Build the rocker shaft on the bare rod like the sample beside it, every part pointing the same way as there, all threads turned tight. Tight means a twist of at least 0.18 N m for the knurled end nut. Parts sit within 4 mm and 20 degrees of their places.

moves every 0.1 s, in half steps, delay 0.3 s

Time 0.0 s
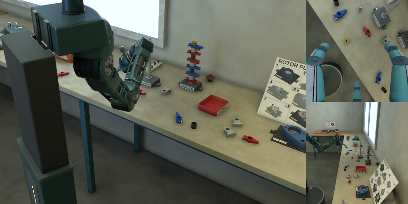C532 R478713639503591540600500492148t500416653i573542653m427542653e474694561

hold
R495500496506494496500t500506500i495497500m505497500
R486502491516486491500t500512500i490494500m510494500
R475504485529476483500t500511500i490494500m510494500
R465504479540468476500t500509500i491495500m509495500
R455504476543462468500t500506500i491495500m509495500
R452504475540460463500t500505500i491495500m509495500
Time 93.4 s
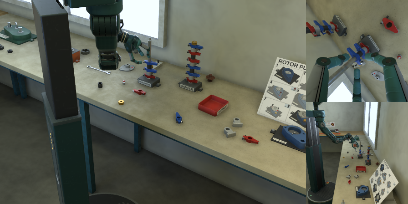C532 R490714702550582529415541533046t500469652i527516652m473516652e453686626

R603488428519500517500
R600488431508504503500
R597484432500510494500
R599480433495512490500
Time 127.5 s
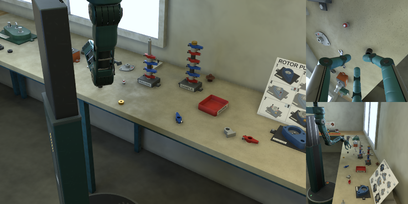C532 R436735698495591541419520445037t500473652i523513652m477513653e448688603

hold
hold
hold
R500514500
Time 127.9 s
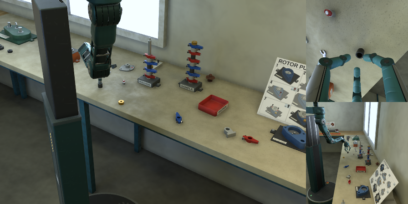C532 R430745698494596527424514436038t500473653i523514652m477513653e444684610

R500526500
R502532501
R502532501t500503500i498499500m502499500
R500528500t500503499i497498499m505497498
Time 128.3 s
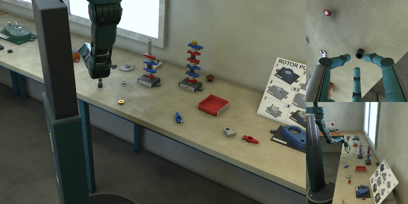C532 R430746698494596528424514436038t500473653i523514652m477513653e444684610

R500522500t500502500i499499500m501499500
R500514500
Ri500500501
hold
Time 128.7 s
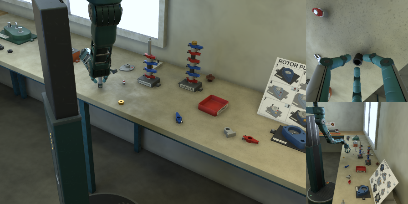C532 R430753698494596528424514437034t500475652i522513652m479512652e444684611

Rt500503500i498499500m503498500
Rt500505500i496497500m505497500
Rt500505500i495497500
Rt500505500m505497500
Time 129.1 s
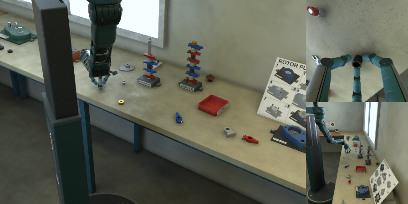C532 R430754698494596528424514437033t500475653i522513653m479512653e443683612

Rt500505500i499500500m501499500
Rt500503499i496498498m505497498
Rt500507496i490494495m510494494
Rt500510494i485492492m515491491
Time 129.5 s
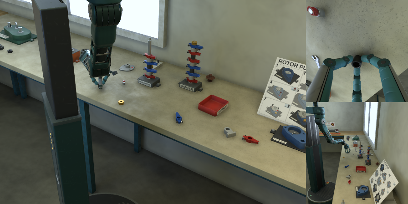C532 R430754698494596528424514437024t500480653i518511653m483510653e443683612

hold
Rm514492493
Rt500509496
hold
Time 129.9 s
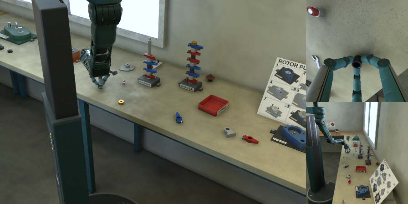C532 R430755698494596528424514437021t500482652i517510652m484509652e443683612

hold
R500476500
R500450500
R503428499502500501500
R508418496506502500500
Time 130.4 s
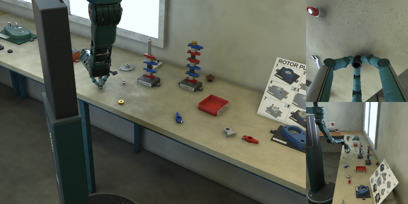C532 R430755698494596528424514437021t500482652i517510652m484509652e443683612

R520412492518506504500
R536408487529510508500
R553406482535516510500
R562402481535520510500
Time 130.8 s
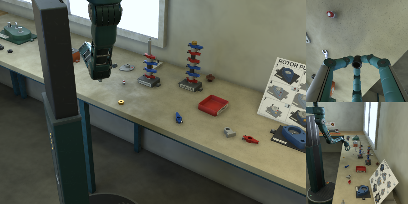C532 R431741698494595530424515437021t500482652i517510652m484509652e445685608

R567400483525520508500
R570400488515522505500
R573404498507524504500
R576408505502526505500
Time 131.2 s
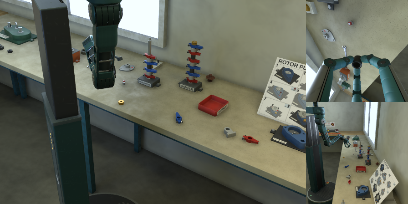C532 R441721695493586551416523450021t500482652i517510652m484509652e451691596

R582412513500526506500
R585416518498528506500
R588420526498530506500
R591428531496530505500
